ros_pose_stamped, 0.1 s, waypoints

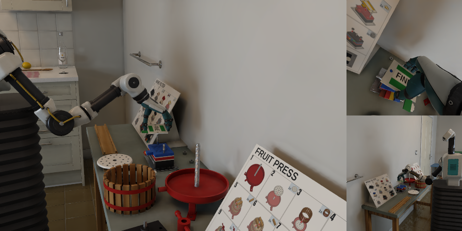R 577 -349 152, 0 0 -100, 93 -37 0, 76, tips 16 2 125, 20 93 126, 4 92 125, -13 92 121, -27 90 109. Base. Camera -123 -1529 596, 53 80 -27, 83 -55 1
pose: {position: {x: 0.5768, y: -0.3487, z: 0.1524}, orientation: {x: -0.829, y: -0.559, z: 0.000, w: 0.000}}
gripper: {position: 0.0758}
thumb: {thumb_x: 0.0156, thumb_y: 0.0015, thumb_z: 0.1249}
index: {index_x: 0.0205, index_y: 0.0927, index_z: 0.1257}
middle: {middle_x: 0.0043, middle_y: 0.0921, middle_z: 0.1252}
ring: {ring_x: -0.0128, ring_y: 0.0919, ring_z: 0.1214}
little: {little_x: -0.0273, little_y: 0.0900, little_z: 0.1089}
base: {forward: 0.0000, left: 0.0000, turn_left: 0.000}

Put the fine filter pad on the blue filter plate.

pose: {position: {x: 0.5764, y: -0.3537, z: 0.1487}, orientation: {x: -0.829, y: -0.559, z: 0.003, w: 0.001}}
gripper: {position: 0.0613}
thumb: {thumb_x: 0.0156, thumb_y: 0.0118, thumb_z: 0.1256}
index: {index_x: 0.0211, index_y: 0.0897, index_z: 0.1264}
middle: {middle_x: 0.0037, middle_y: 0.0881, middle_z: 0.1250}
ring: {ring_x: -0.0134, ring_y: 0.0912, ring_z: 0.1216}
little: {little_x: -0.0271, little_y: 0.0910, little_z: 0.1083}
base: {forward: -0.0001, left: -0.0001, turn_left: -0.001}
